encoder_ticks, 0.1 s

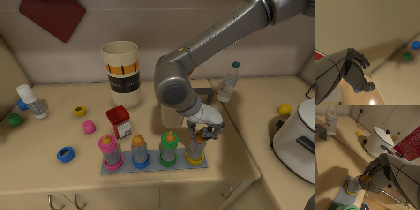R joints 115 54 -115 126 -75 91 2, 395 -219 150, 0 0 -100, -17 -98 0, 24, tips 15 29 135, 26 70 136, 7 69 136, -11 44 70. L joints 129 95 -120 108 -101 94 -78, 509 484 272, 0 0 -100, -29 -96 0, 56, tips 13 -15 134, 26 -87 135, 7 -87 135, -11 -44 71. Torso joints 741. Base. Head -13 42. Camera 136 -17 546, 72 -17 -67, -22 -97 0
3361,2657,744,3479,1200,3084,2068,24,15,29,135,26,70,136,7,69,136,-11,44,70,3513,3124,677,3279,894,3120,1164,56,13,-15,134,26,-87,135,7,-87,135,-11,-44,71,741,0,0,2048,1900,2526

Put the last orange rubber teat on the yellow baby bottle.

3363,2659,744,3478,1200,3086,2064,26,15,29,135,26,71,136,7,70,135,-11,44,70,3479,3087,684,3323,897,3093,1228,71,11,-8,134,26,-95,135,6,-95,135,-11,-44,71,741,0,0,2048,1901,2526
